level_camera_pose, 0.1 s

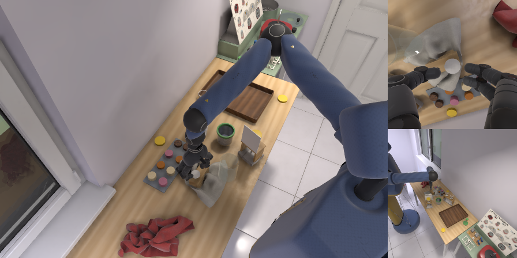R 2 1166 668, 1 100 -1, -83 0 -56, 47, tips 0 -36 159, 15 33 160, -15 34 160. Base. Camera 1294, 0 79 61, 100 0 0
R501792417501600499417500444047t500500500i500500500m500500500 B500500500

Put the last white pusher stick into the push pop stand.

R501792417500600499417500444047i500501500
